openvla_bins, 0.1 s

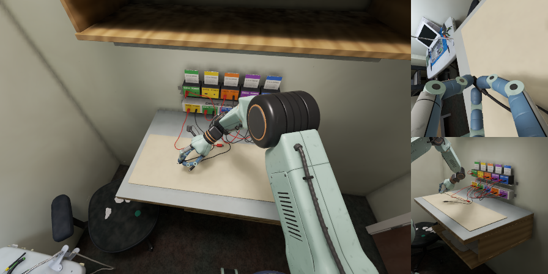R -95 105 751, -70 64 32, 61 30 73, 11, tips 0 -19 147, 10 -2 143, -11 0 145. Base. Head 8 50. Camera 1555, 0 -64 -76

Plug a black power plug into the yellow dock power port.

131 122 123 128 139 137 15 128 128 128 128 128 128 128 128 128 128 128 128 128 128
